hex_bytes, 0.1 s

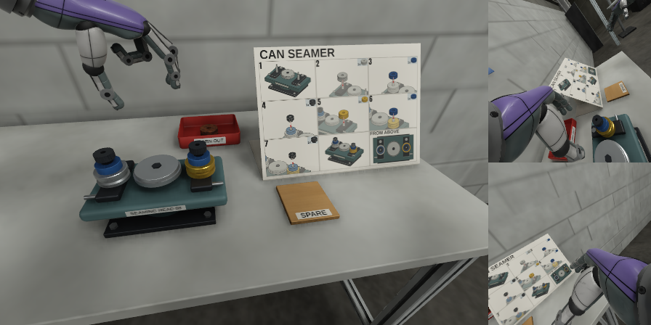R 394 115 188, -64 55 53, 66 4 75, 96, tips 15 -12 123, 21 106 124, 4 106 125, -13 107 122. L -148 102 329, 9 97 25, -82 21 -54, 70, tips 15 -4 124, 24 -90 125, 6 -89 125, -10 -40 66. Base. Camera 343, 0 59 81, 100 0 0

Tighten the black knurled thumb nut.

8008008008008008000008008008008008008008008008008008008007D68397DB83D7CA7AA45F800800800800800800800800800800800800800800800
